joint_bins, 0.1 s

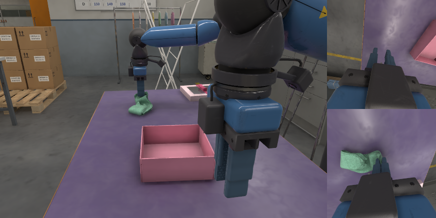R joints 25 23 63 -7 -84 -13, 519 -453 53, -2 -13 -99, -20 -97 13, 6. L joints 4 16 89 0 -105 -11, 534 246 137, 0 0 -100, -13 -99 0, 24. Torso joints 787. Base. Camera 694 470 340, -26 -89 -36, -96 29 -1

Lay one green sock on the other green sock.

118 130 125 118 124 151 0 128 128 128 128 128 128 65 128 128 128 128
